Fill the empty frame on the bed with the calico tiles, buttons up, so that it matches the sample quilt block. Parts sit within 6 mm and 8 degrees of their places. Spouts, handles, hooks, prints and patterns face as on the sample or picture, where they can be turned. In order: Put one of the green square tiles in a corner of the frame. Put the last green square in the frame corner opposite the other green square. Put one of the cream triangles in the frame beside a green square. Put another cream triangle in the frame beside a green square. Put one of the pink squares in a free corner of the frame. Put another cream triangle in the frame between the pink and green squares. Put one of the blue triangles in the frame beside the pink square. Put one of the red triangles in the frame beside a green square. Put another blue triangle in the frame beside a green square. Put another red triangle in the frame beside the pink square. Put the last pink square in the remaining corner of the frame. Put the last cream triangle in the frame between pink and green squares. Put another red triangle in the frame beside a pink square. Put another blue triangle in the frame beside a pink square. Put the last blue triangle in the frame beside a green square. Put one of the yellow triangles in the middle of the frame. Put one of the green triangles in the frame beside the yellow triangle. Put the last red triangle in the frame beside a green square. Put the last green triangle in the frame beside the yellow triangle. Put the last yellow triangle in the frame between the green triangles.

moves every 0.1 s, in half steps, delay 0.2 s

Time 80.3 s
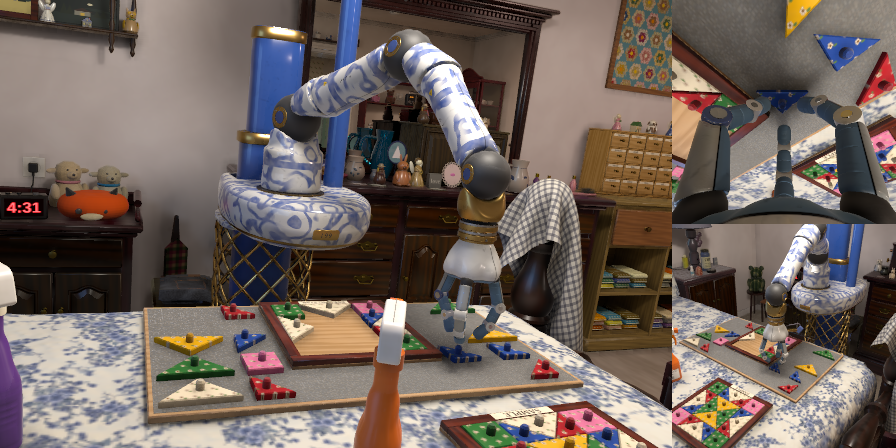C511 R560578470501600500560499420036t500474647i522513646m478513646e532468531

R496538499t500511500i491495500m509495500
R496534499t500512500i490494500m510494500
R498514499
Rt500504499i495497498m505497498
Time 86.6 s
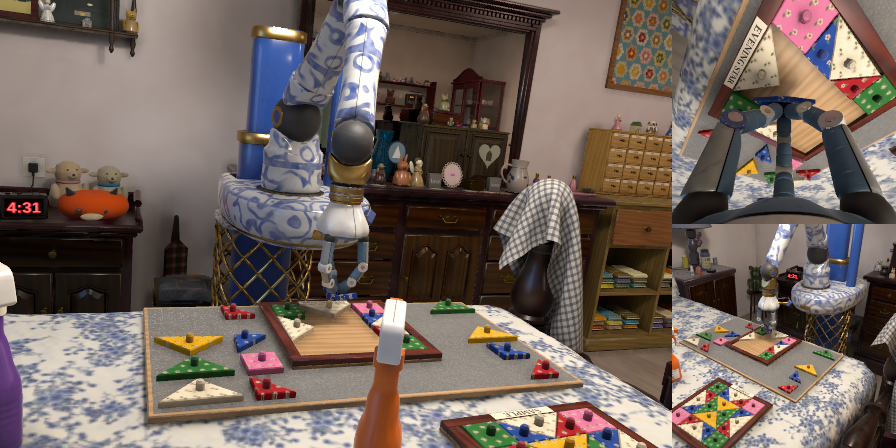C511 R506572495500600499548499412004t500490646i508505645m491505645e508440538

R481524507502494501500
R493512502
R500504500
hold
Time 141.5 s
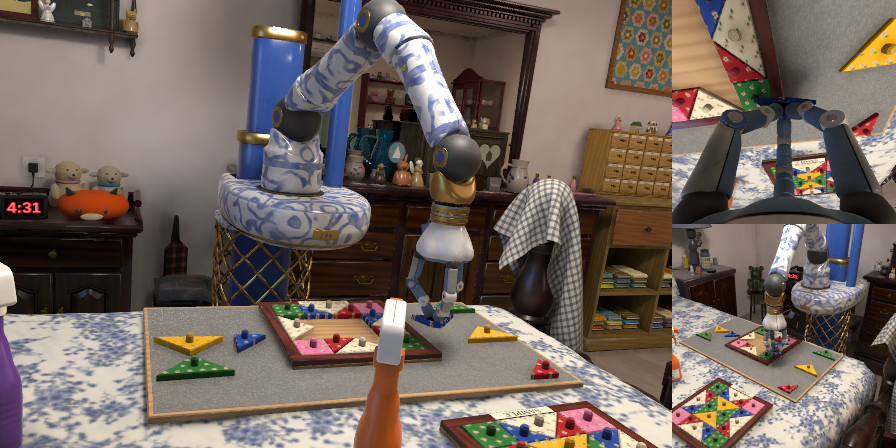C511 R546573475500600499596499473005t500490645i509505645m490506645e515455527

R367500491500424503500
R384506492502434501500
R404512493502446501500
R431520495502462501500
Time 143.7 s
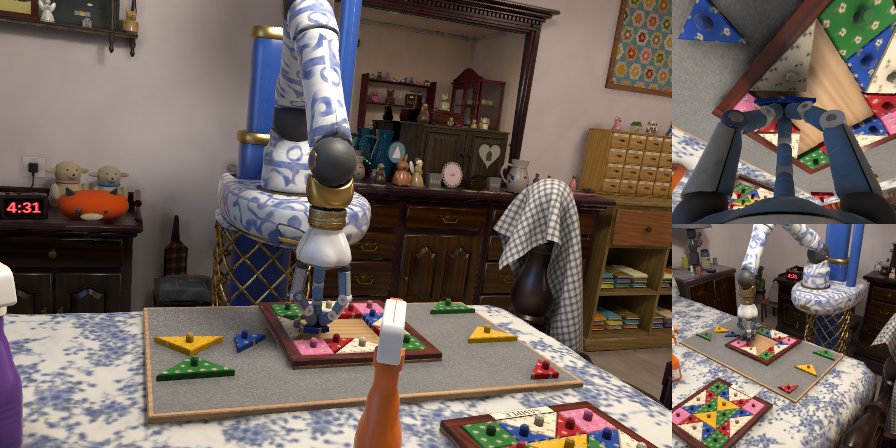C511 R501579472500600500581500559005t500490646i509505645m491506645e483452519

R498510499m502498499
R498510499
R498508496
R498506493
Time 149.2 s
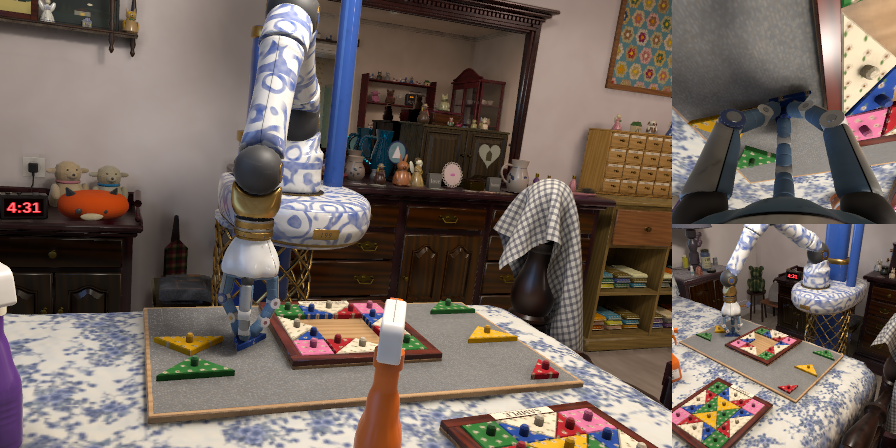C511 R474584465500600500588500453009t500487646i510506646m489506646e477457515

hold
R500500500
R500498500i497498499m503499499
R500490500
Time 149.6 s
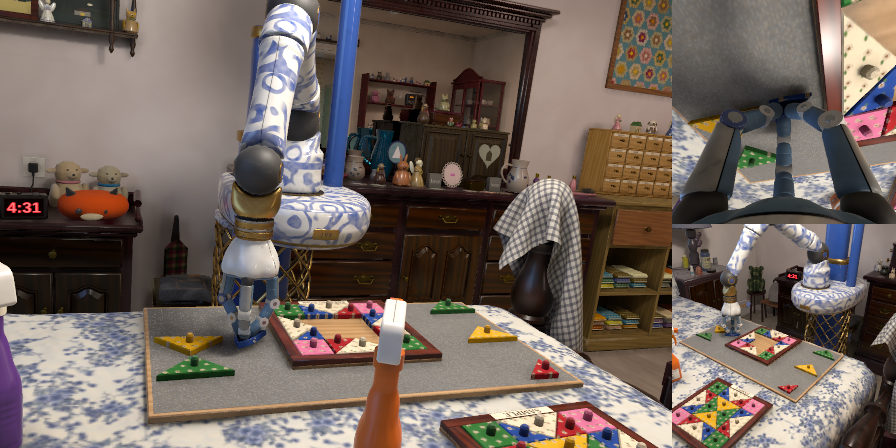C511 R474584465500600500588500453004t500489646i508505645m491505645e477457515

R500478500
R504468501500502500500m503498499
R510462503500508500500
R527458505500524500500
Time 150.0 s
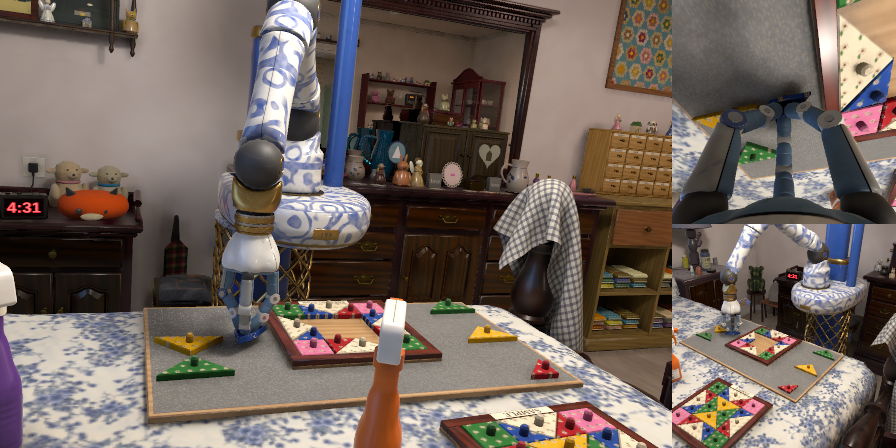C511 R474581465500600500588500453005t500489646i508505646m491505646e477456516

R548462508500540500500
R569476511500556500500
R582490514500568500500
R587498515501572498500
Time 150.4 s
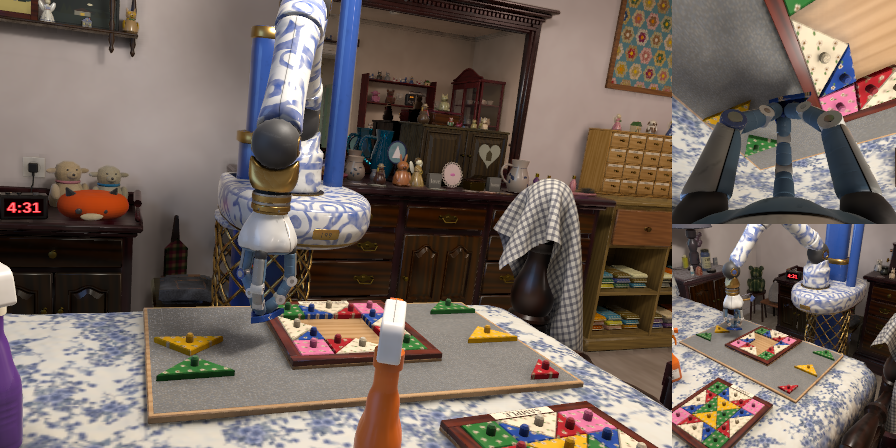C511 R481573466500600500576500435005t500489646i508505646m491505646e482450520

R588500516500574497500
R588500516498574499500
R588500516500574500500
R589500514501574498500
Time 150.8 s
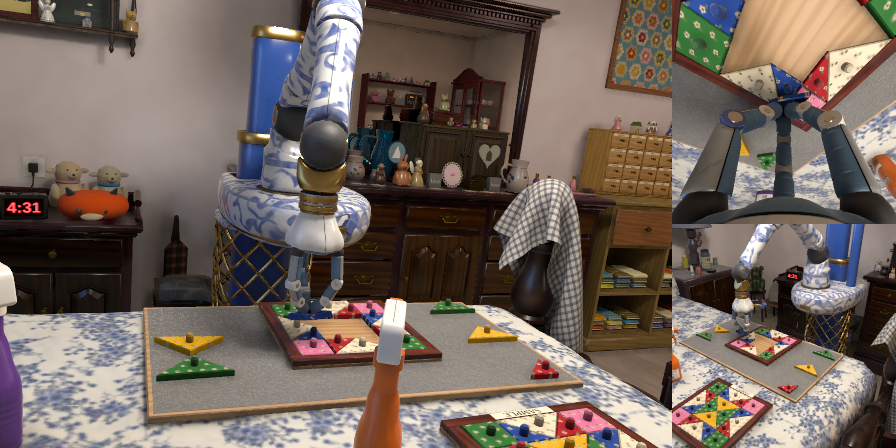C511 R500573469500600500533499406005t500489646i508504646m491505646e497449523

R587500515500572497500e574514527
R577504514498564499500e568518525
R564512511500552500500
R542520506500538500500
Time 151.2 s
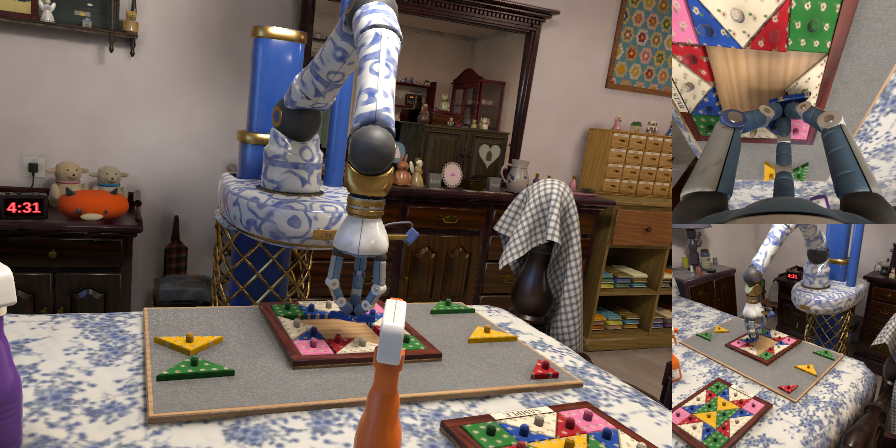C511 R518573472500600500481500402005t500489646i508504646m491505646e512451529

R527526505500524500500
R513520503498512499500
R503512500
hold
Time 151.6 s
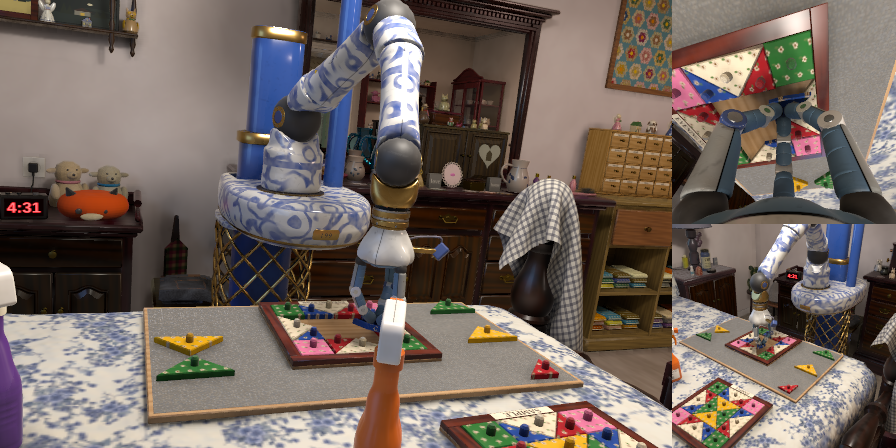C511 R526577474500600500458500409005t500489646i508504646m491505646e521456531

R500502500
hold
hold
Rm502497498
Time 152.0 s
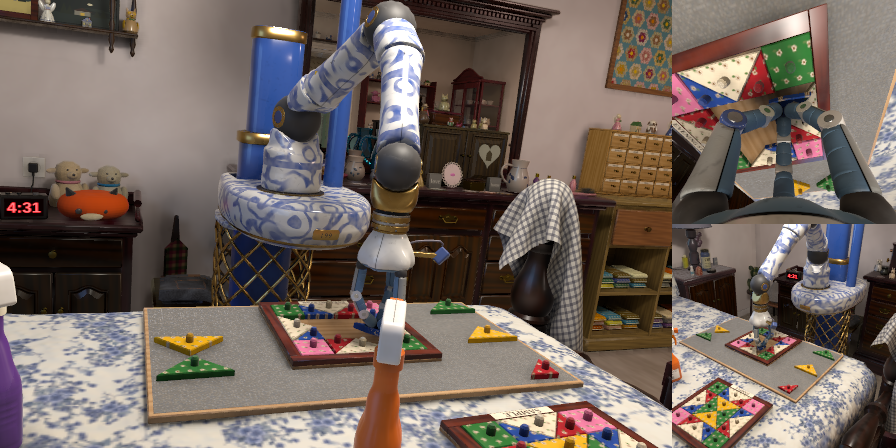C511 R526578474500600499457499410005t500489646i508504646m491505646e521457530

hold
hold
R498502499
R498504496500498500500
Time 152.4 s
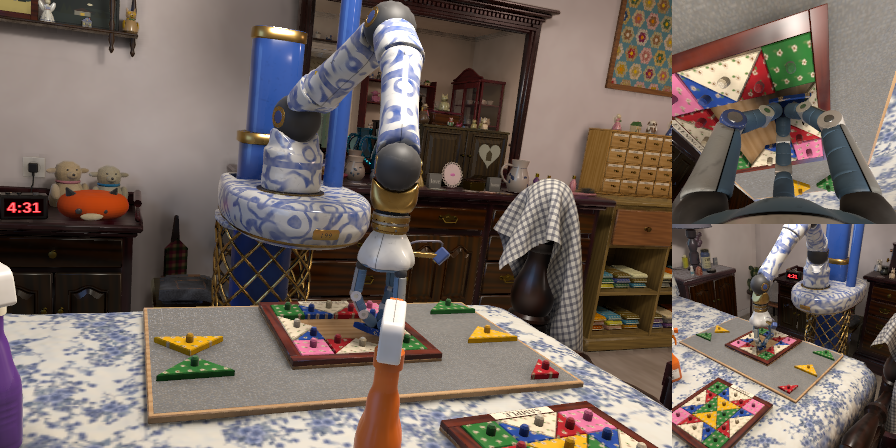C511 R526578474500600499457499410004t500489646i508504646m491504646e521457530

R499508494
R501510496500498500500
R500510497
R501510498
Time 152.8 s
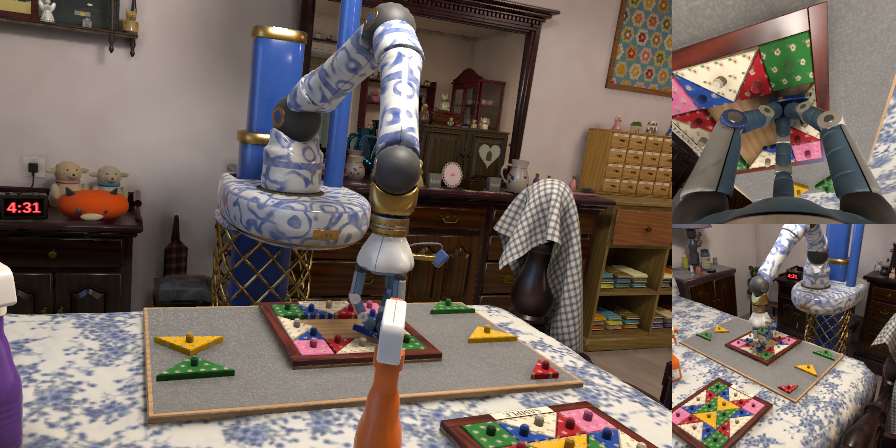C511 R526580473500600499458500409004t500489646i508504646m491504646e521458529

R501510498
R504508498
R505504497
R505502497
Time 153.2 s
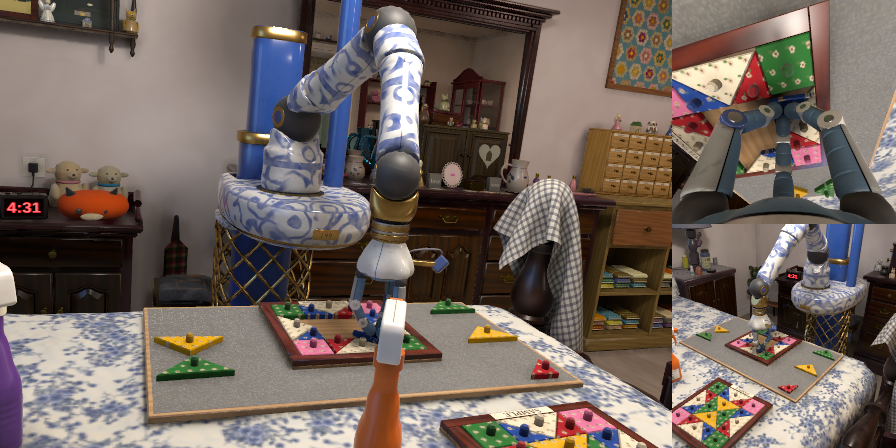C511 R526582472500600499458500409004t500489646i508504646m491504646e522459528

R504502495
hold
hold
Ri498498499m503499499
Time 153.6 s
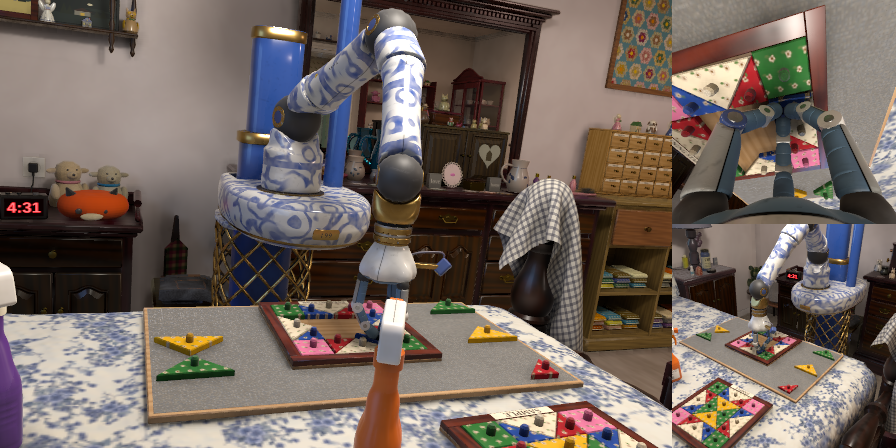C511 R527583472500600499458499409004t500489646i508504646m491504646e522460528

hold
Rt500502499m502499499
Rt500501500i499499500m501499500
Rt500499500i500501500m499500500
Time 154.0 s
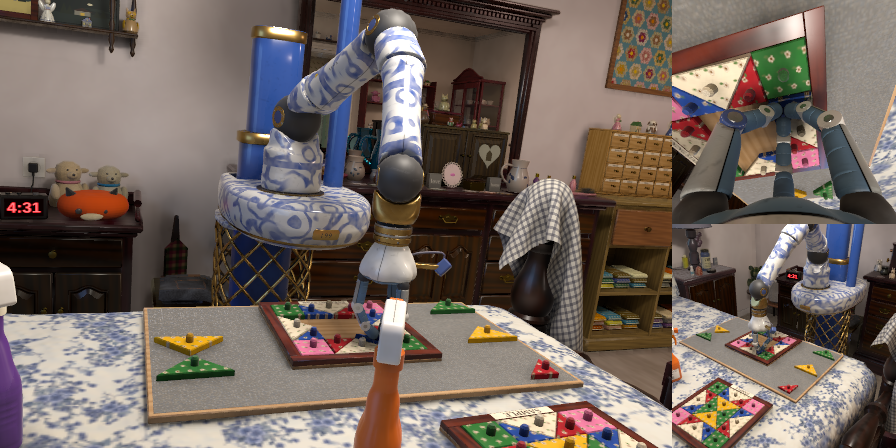C511 R527583472500600499458499409005t500489646i509504646m491505646e522461528

Rt500499500i501501500m498500500
Rt500498500i502501500m498501500
Rt500497500i503501500m498501500
Rt500494500i506504500m495503500
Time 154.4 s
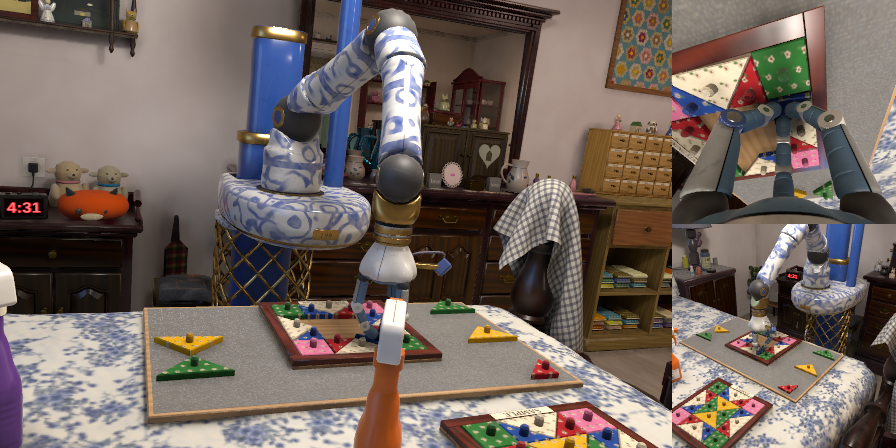C511 R527583472500600499458499409007t500487646i509505646m490505646e522461528

Rt500489500i511507500m490506500
Rt500490500i511507500m490507500
Rt500493500
hold
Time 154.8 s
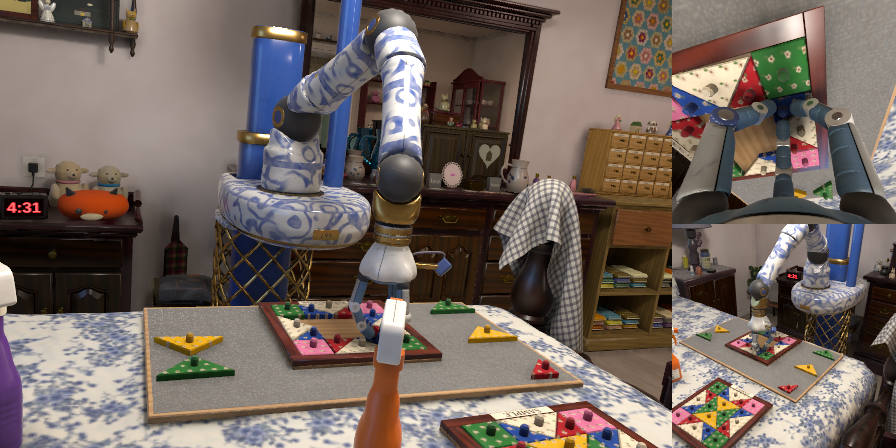C511 R527583472500600499458499409024t500479646i517509646m483509646e522461528

hold
R500498500
R500488500
R502474501
R505464504
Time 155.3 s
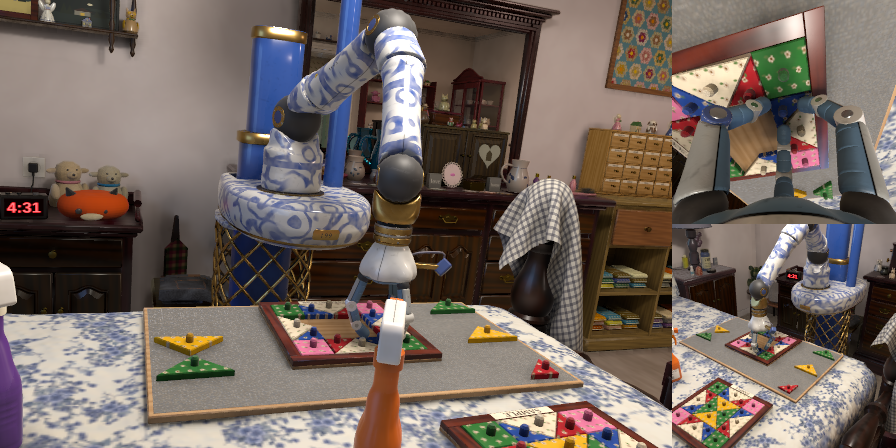C511 R527582472500600499458499409036t500474646i523513646m478513646e522461528

R512464507502502501500
R533474517502506501500
R555486528500508500500
R580494538500512500500
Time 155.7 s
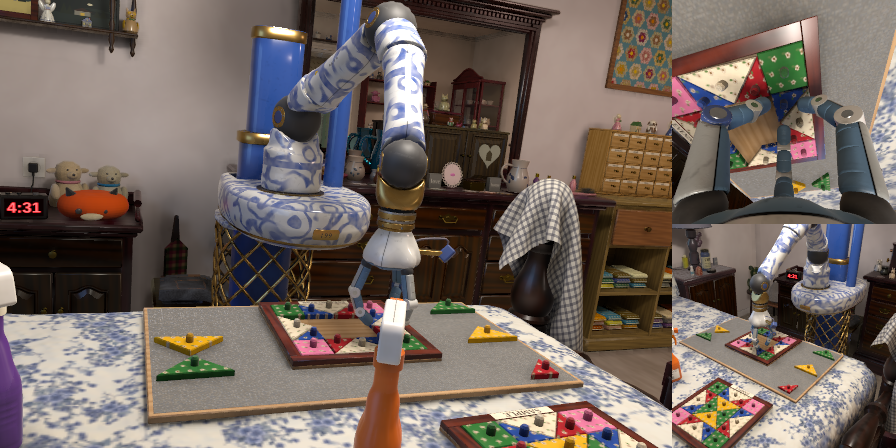C511 R529576472500600499458500409036t500474646i523513646m478513646e522457531

R595498548500516500500
R606500554500516500500
R607498553501516498500
R606500551501516498500
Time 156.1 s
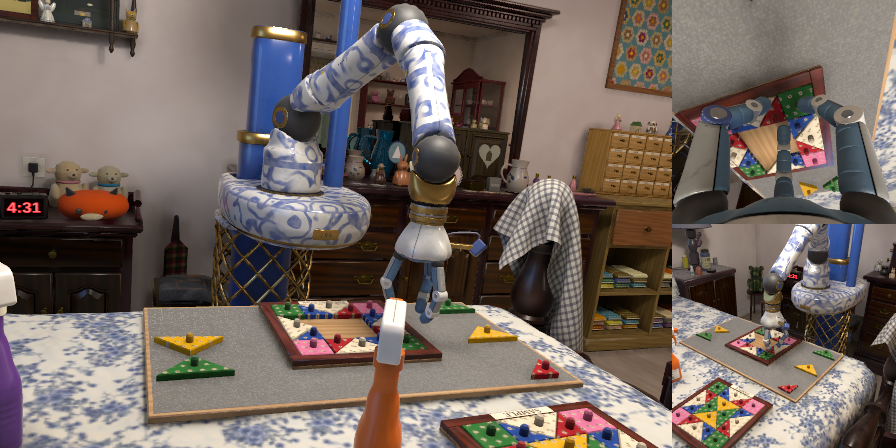C511 R544574480500600500450500413036t500474646i523513646m478513646e530456538

R603502552500516500500
R591504547498514499500
R573508537500512497500
R552514525500508497500
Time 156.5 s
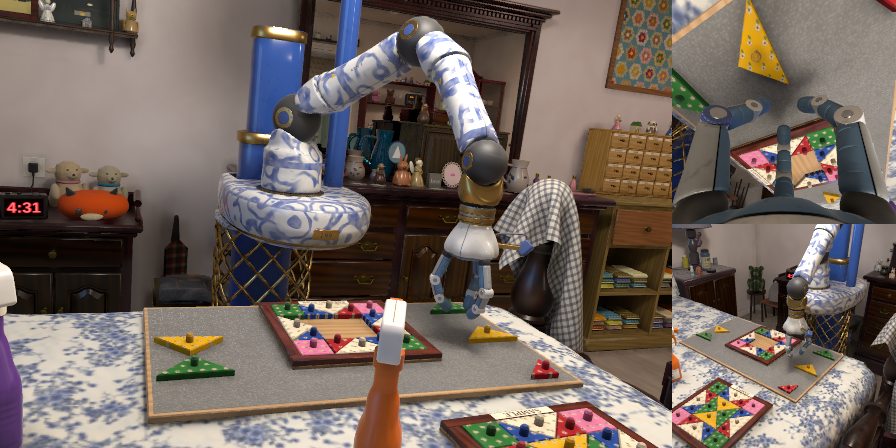C511 R566574491499600500440500420036t500474646i523513646m478513646e540460548

R533520517500504500500
R516516508
hold
R500502500
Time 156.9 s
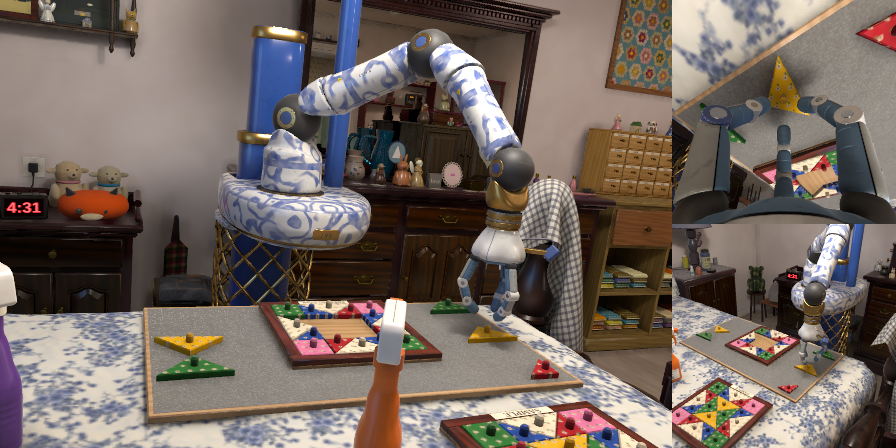C511 R578577497500600499435499424036t500474646i523513646m478513646e545464552

R498502499
hold
hold
hold
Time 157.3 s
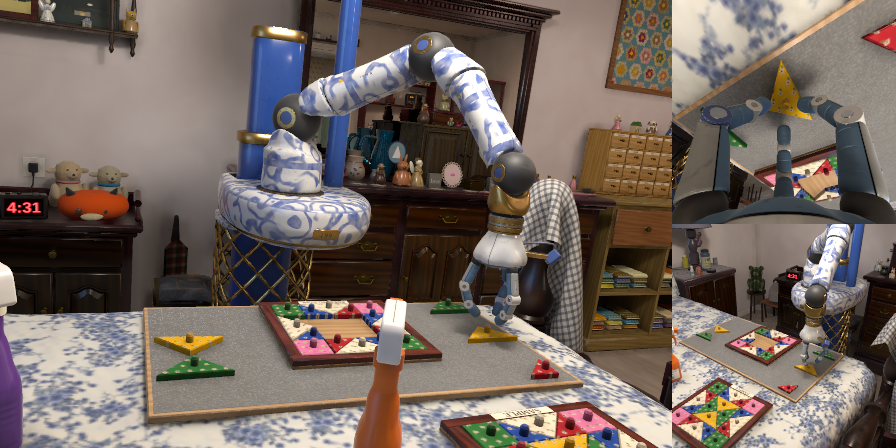C511 R579579497500600500435500424036t500474646i523513646m478513646e546465552

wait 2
R498518496t500505500i496498500m504498500
R497536495t500511500i491495500m508495500
R497530495t500512500i490494500m509495500
R498512499t500508500i490494500m510495500
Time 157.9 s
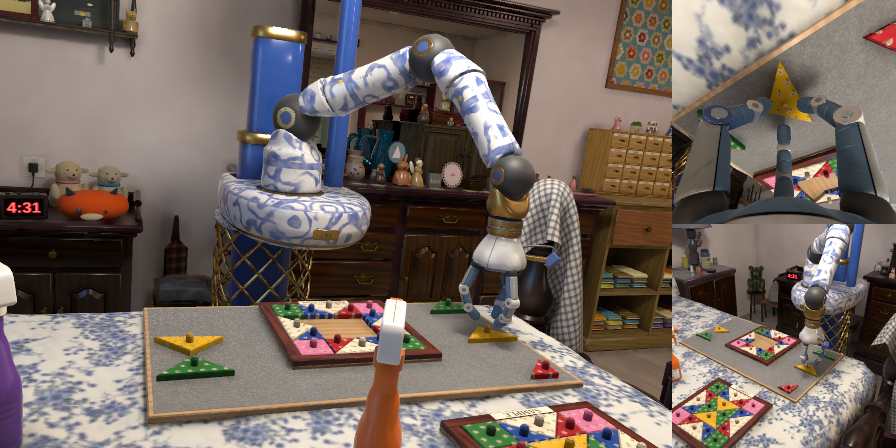C511 R579581497500600500435500424032t500477646i521512646m479512646e546466552

Rt500505500i496498500m504498500
Rt500503500i496498500m504498500
Rt500503499i497498499m503498499
Rt500504498i494497497m505497497
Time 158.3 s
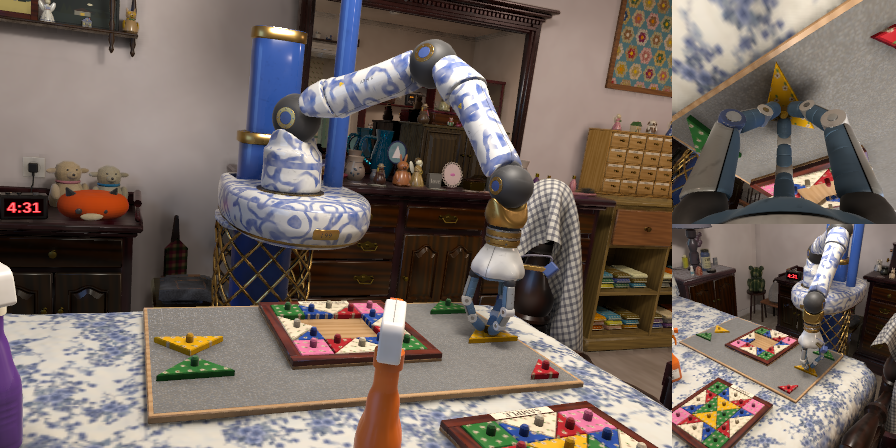C511 R578584496500600500435500424011t500487647i512507647m488507646e547469550

R500490500t500503498i497498498m503498498
R497478500i497498498m503497498
R493468499t500504498m504497498
R484462494i496498498m505496498e490474509
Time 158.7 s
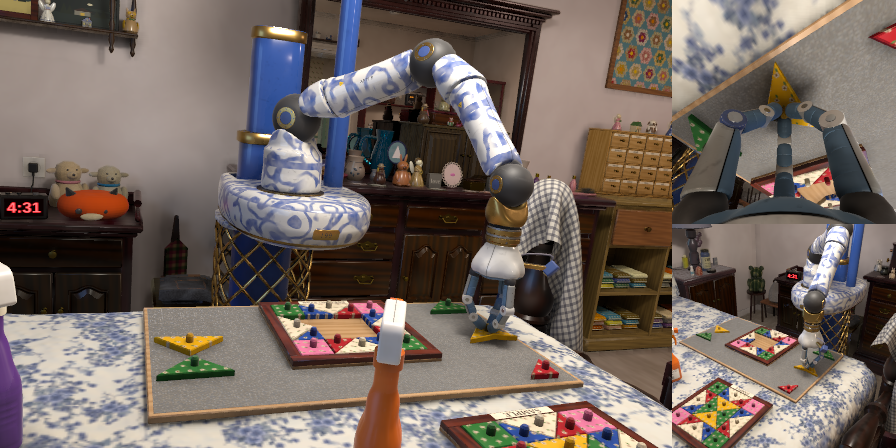C511 R578583496500600500435500424007t500489646i509505646m490507646e546468551

R459460487e482466503
R433462481
R402476471
R382490464
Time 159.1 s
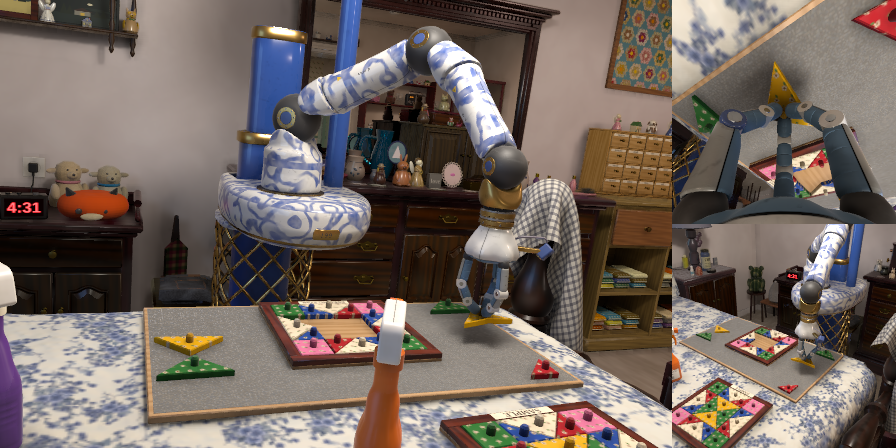C511 R572575495500600499435500424007t500489646i509505646m490506646e544463552

R371498461
R370500462
R370500465
R374500463
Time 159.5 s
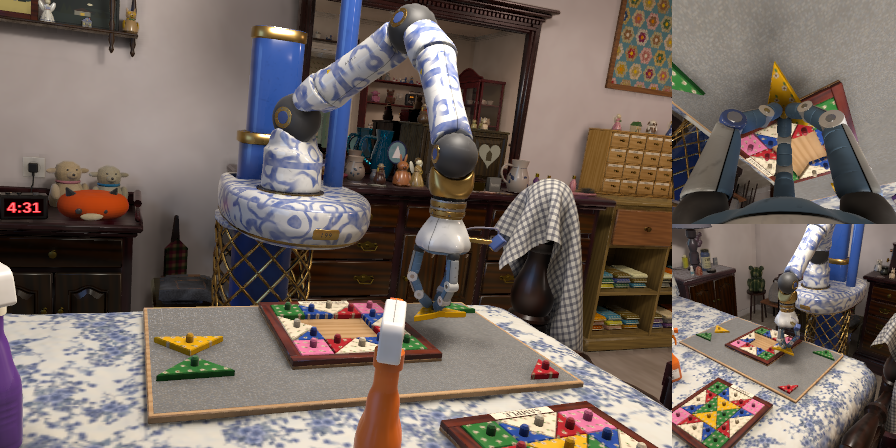C511 R548573487500600499435500424007t500489646i509505646m490506646e534454545

R390504466
R410512474
R436520483
R461526488
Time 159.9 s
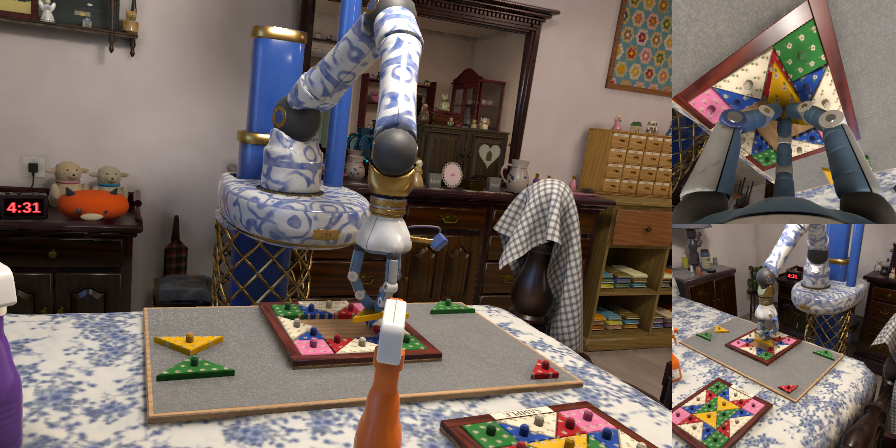C511 R523574480501600500436500424007t500489646i509505646m490506646e522451536

R480520493
R493510496
hold
R502502501m504495497
